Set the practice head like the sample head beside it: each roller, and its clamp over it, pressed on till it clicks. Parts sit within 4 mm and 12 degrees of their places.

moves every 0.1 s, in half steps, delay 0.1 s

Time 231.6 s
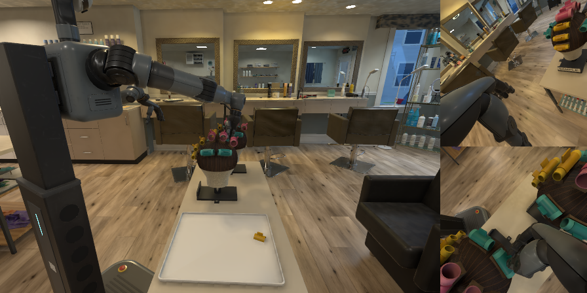C518 R508574518485558420479577560000t517539623i524557624m506552624r487542557e483510464 L400560565500600500448500414096t517513622i529394623m506393625r482393621e301537536

Re504482505
Re505472506
Re504470505
Re503472508
R502498503t501510496i500495498m500494497e502476506
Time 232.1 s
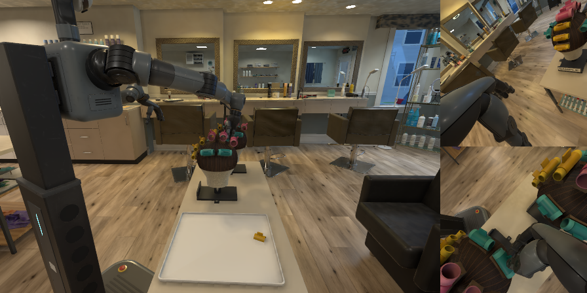C518 R508574518486558420479577560000t517539623i524557624m506552624r487542557e484506465 L400560565500600500449500414096t517513622i529394623m506393625r482393621e301537536

Rt500502500i500499500m500499500e501484504 L503500500
R506494511t500499500i500501500m500501500
R513484527t500499500i500502500m500502500
R518466537502500499500t500499499m500502499
R519438525504500495500t500495500i501505500m500508500r500499502
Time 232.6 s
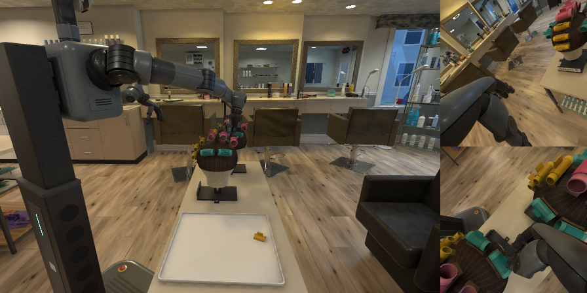C518 R509572522486559420479577560002t517538623i525558624m506554624r487542557e483503470 L401560565500600500449500414096t517513622i529394623m506393625r482393621e301537536

R524416502507500492500t500489500i501511500m500514500r500499505
R529408468508500491500t500487501i501513501m500515501r500499505e547440434
R531416439508502491500i501509501r500499506e552442407
R530438417508502491500t500494500i500503500m500505500r500499505e545454388
R524460406510502490500
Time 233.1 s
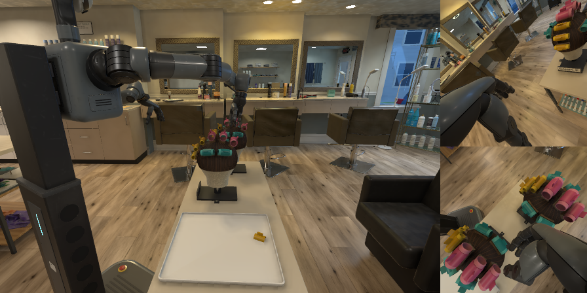C518 R518549512491566425487574566031t517524624i526572625m506571625r487540565e492488453 L401560565500600500449500414096t517513622i529394623m506393625r482393621e301537537

R519478400510504490500r500500502
R515492395510504490500
R514506393512502489500
R514518393514502489500
R514530396514504489500
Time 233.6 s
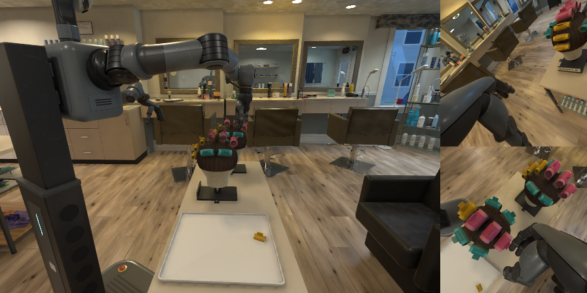C518 R523548484497575434496566575032t517523623i526571624m506571624r487540567e493479418 L401560565500600500449500414096t517513622i529394623m506393625r482393621e301537536

R512538400514506489500
R510548402516506488500
R508552406516504488500 L498500501
R510556407517504487500
R510560412517506487500
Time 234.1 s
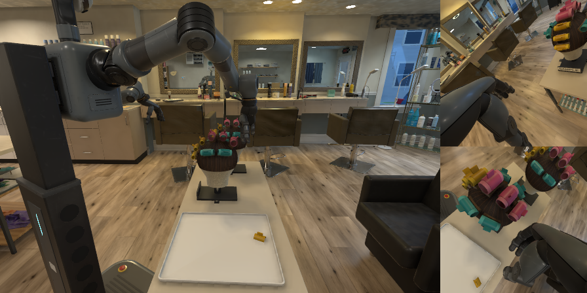C518 R527562458504584446507554584032t517523623i526571624m506571624r487540567e482468397 L400560565500600500449500414096t517513622i529394623m506393625r482393621e301537536

R510564412519508488500
R513566415520508487500
R514568416522506486500
R512572420523506487500
R515574423525508486500
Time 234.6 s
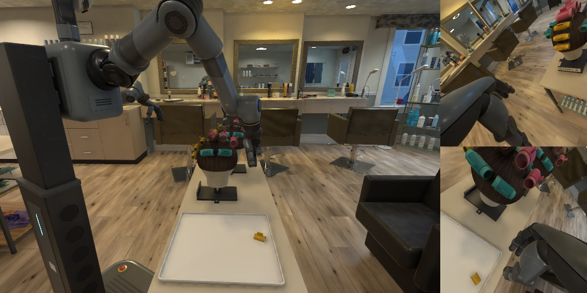C518 R530579437510591461518537591032t517523623i526571624m506571624r487540567e477463391 L400560565500600500449500414096t517513622i529394623m506393625r482393621e301537536

R513568435522508489500
R509546456516506491500
R513528470510504493500e505518494
R509522478506504495500e503520490
R500524487508502497500e506518498
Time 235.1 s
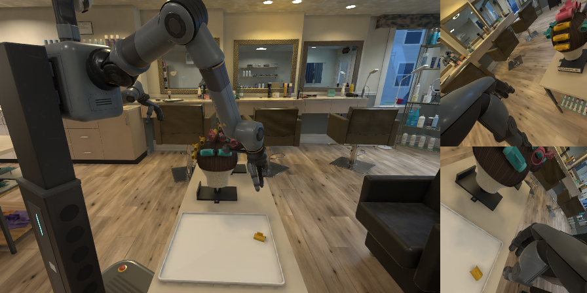C518 R534594423517595475526520594032t517523623i526571624m506571624r487540567e479468391 L400560565500600500449500414096t517513622i529394623m506393625r482393621e301537536

R499526478508500497500e507516500
R504524479509500498500
R505538474512504496500
R510564454520508490500
R513582447526510488500e542584538
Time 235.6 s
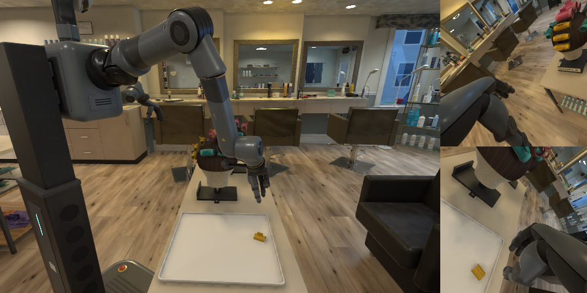C518 R535605416521597486530507595032t517523623i526571624m506571624r487540567e484475396 L400560565500600500449500414096t517513622i529394623m506393625r482393621e301537536

R511590452527512487500e533606533
R504588462522510489500
R502568483512506493500
R498542494505502496500
R497518500
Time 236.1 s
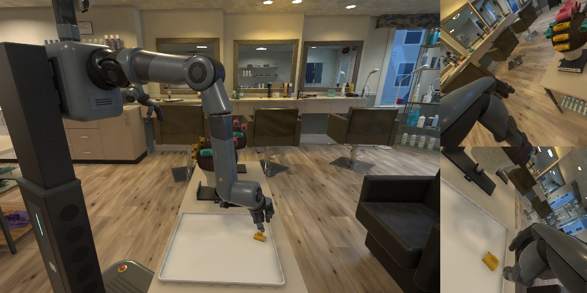C518 R537625408527596500536489593032t517523623i526571624m506571624r487540567e489499402 L401560565500600500449500414096t517513622i529394623m506393625r482393621e301537536

hold
hold
hold
R495516506502502499500t500504500i500497500m500495500
R490532510
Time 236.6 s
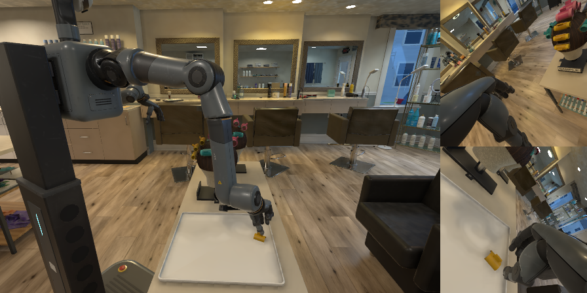C518 R537626408528596500536489593032t517523623i526571624m506571624r487540567e489500402 L400560565500600500449500414096t517513622i529394623m506393625r482393621e301537536

R488536511t500504500i500497500m500495500
R494532509t500503500i500497500m500495500
R498522507502500499500t500503500i500497500m500495500
R498512501t500503500i500496500m500495500
Rt500503500m500495500
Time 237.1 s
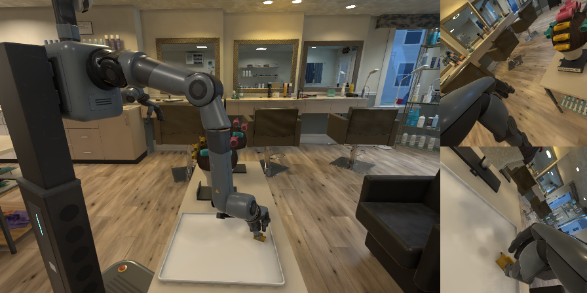C518 R535634411529596501537488592019t517529623i525565624m506562625r487540567e488508405 L400560565500600500449500414096t517513622i529394623m506393625r482393621e301537536

Rt500503500i500497500m500495500
Rt500503500i500496500m500495500
Rt500503500m500495500
Rt500504500i500496500m500495500
Ri500496500m500495500
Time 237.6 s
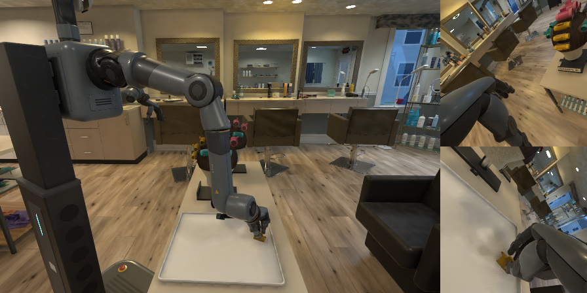C518 R535634411529596501537488592008t517533623i525560624m506554625r487540567e488509405 L400560565500600500449500414096t517513622i529394623m506393625r482393621e301537536

Rt500504500i500496500
R498496501t500504500i500496500
R497478502t500499500i500496500
R492460503506502501500
R477460513518506504500t500507498i500498499m500496498r500500499
